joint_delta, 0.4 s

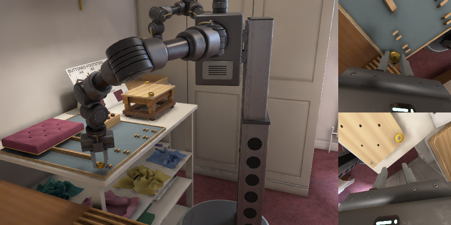R joints 126 57 -124 121 -78 14 -79, 430 -399 252, 0 0 -100, 75 -66 0, 41. L joints 92 65 -121 103 -54 -2 62, 444 452 45, 6 -13 -99, -89 -45 0, 29. Torso joints 770. Base. Camera -19 1352 575, 21 -92 -33, -98 -21 -3

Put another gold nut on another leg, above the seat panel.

L525509510517468509510490 B500500500
